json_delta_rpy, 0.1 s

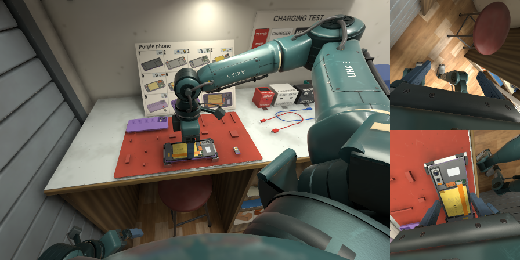R 386 -242 913, 0 1 -100, -88 48 1, 70. L 325 54 689, 10 -38 -92, 4 -92 38, 110. Base. Head -37 42. Camera 97 -50 1289, 60 -45 -67, -60 -80 0

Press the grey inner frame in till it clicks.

{"right": {"grip": 0.57}}
